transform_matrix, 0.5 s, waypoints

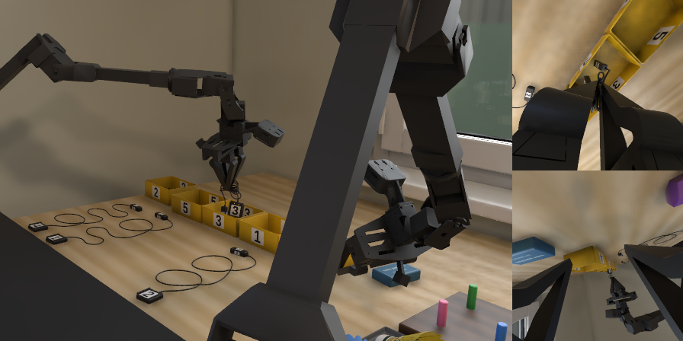R 487 -216 856, 9 76 -65, -99 15 3, 66. L 531 147 895, 12 9 -99, 90 41 15, 4. Camera -180 -715 1190, 66 72 -23, 74 -67 3
right matrix: -0.119 -0.988 0.094 0.487 -0.638 0.149 0.756 -0.216 -0.761 0.030 -0.648 0.856; gripper: 0.066
left matrix: -0.414 0.902 0.125 0.531 0.910 0.406 0.086 0.147 0.027 0.149 -0.989 0.895; gripper: 0.004

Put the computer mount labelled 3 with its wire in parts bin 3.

right matrix: -0.119 -0.988 0.093 0.487 -0.637 0.148 0.757 -0.216 -0.762 0.031 -0.647 0.856
left matrix: -0.410 0.902 0.137 0.544 0.912 0.403 0.075 0.157 0.012 0.156 -0.988 0.862; gripper: 0.002
